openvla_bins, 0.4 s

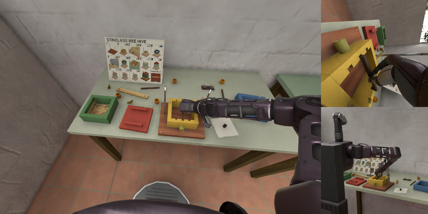R 126 10 677, 3 1 100, -99 -10 3, 0, tips 13 32 105, 13 50 106, 6 36 57, -8 35 50, -18 34 46. Base. Camera 643, 0 -60 -80

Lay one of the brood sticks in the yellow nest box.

127 130 129 128 126 129 0 128 128 128 128 128 128 128 128 128 128 128 128 128 128 128 128 128 128
